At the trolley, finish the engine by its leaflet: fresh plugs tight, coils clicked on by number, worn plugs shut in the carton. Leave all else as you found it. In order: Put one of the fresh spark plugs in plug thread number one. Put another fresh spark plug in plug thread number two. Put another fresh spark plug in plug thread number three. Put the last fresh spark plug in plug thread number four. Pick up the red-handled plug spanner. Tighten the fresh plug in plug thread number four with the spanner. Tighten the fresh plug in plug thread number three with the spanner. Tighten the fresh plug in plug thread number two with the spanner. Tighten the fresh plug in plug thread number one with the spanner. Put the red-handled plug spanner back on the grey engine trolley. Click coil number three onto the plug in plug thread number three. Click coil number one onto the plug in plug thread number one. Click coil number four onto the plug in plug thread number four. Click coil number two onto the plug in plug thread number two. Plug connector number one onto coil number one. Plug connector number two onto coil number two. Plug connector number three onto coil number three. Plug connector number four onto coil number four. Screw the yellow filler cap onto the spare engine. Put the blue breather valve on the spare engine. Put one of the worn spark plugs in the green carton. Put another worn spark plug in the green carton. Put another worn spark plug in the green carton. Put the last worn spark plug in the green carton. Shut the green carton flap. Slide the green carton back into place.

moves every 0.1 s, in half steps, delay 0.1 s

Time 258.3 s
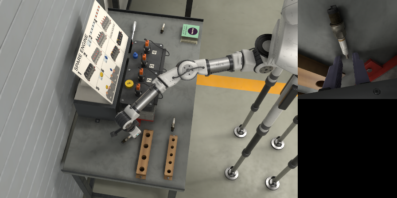C561 R481918436520597517434500575020e540833476

R500404500
R501396502e501440511
R500402500e504444503
R500422500501500497500
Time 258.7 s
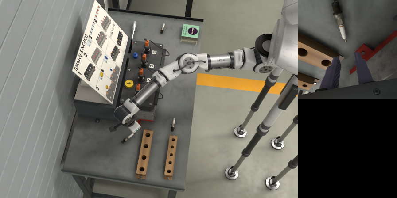C561 R481901436519597517434500575034e540823479

R500456500
R500484500
hold
hold
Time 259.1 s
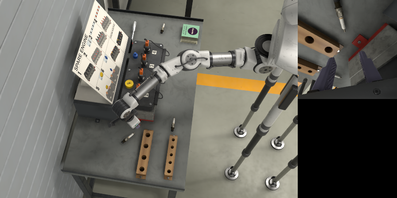C561 R481890436520596517434501575044e540818479

hold
R500524500500500504476
R499548498500498509500
R499570498500498513500
R499580498500500516500e498508517
